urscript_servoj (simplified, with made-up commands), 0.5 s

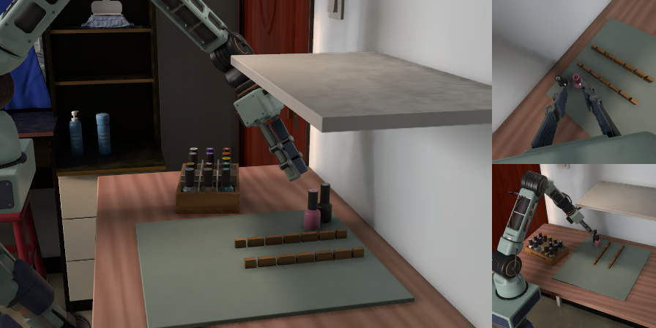R joints 13 36 19 100 -65 34 90, 656 -76 137, 44 -33 -84, -60 -80 0, 35. Torso joints 319. Base. Camera 290 -1277 536, 20 93 -30, 98 -21 0
servoj([0.2246, 0.6217, 0.3401, 1.7532, -1.1281, 0.6002, 1.5633])
rq_move(190)
set_torso([0.319])
set_base([0.000, 0.000, 0.0000])

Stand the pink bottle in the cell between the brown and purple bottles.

servoj([0.2345, 0.6704, 0.3199, 1.6991, -1.1776, 0.6011, 1.6042])
set_base([0.000, 0.000, -0.0001])
